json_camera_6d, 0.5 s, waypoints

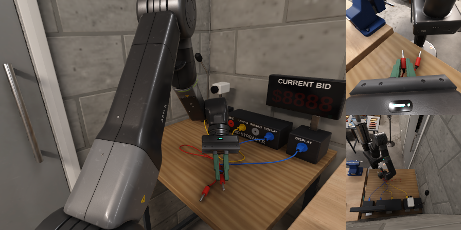R 143 178 565, -4 89 -46, -99 3 15, 14. Base. Camera 420, -5 -94 -35
{"arm": {"position": [0.143, 0.178, 0.565], "rotation": [-0.141, -0.459, -0.877, -0.989, 0.026, 0.145], "gripper": 0.014}, "base": [0.000, 0.000, 0.000]}

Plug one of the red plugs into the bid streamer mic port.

{"arm": {"position": [0.170, 0.126, 0.664], "rotation": [0.392, -0.439, -0.809, -0.690, 0.441, -0.574], "gripper": 0.008}, "base": [0.000, 0.000, 0.000]}
